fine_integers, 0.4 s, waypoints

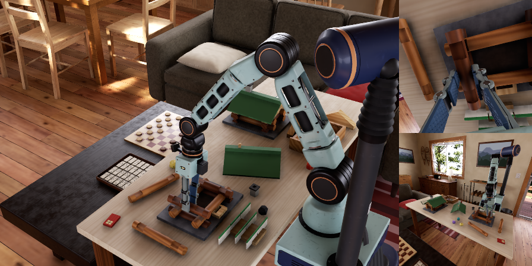R 444 94 76, 0 14 -99, 4 -99 -14, 27. Base. Camera -277 983 1093, 50 -67 -55, -81 -59 -3
44438,9359,7586,-29991,-656,-15,2664,0,0,0

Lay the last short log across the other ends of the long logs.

44484,9328,5740,-29875,-714,-71,1733,0,-11,0
